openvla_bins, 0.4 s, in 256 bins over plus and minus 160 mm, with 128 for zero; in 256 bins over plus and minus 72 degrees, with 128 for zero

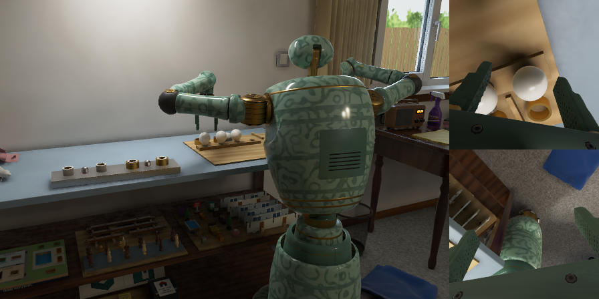R 594 -193 1927, -2 96 28, 100 3 -5, 110. L -81 -98 1768, 0 96 28, -99 -4 14, 72. Base. Camera 522, 1 -96 -28

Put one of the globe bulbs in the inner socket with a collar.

128 128 128 128 128 128 255 171 118 174 128 128 128 166 128 128 128
